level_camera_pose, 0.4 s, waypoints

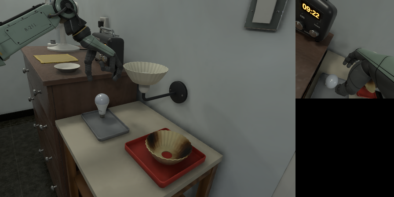R -162 228 699, 0 100 0, 93 0 38, 76, tips 20 9 149, 31 104 150, 8 104 150, -14 49 80. Camera 421, 3 40 91, 100 -9 0
R459557425500600500593500538076t500500500i500500500m500500500r500500500

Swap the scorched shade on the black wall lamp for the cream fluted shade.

R458570425500600500590500545076
